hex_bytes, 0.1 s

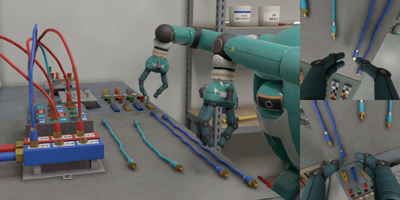R 2 300 1579, -22 97 8, -97 -22 -10, 26, tips 0 -22 145, 12 21 146, -12 21 147. L 163 310 997, -12 98 -18, 88 19 43, 26, tips 0 22 145, 12 -21 147, -12 -21 146. Base. Camera 395, 0 20 98, 100 0 0

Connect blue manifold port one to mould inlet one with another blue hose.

7E27CD83F8647F574ECB18008008008008008008008008007EA8368327B17FD889CBA800800800800800800800800800800800800
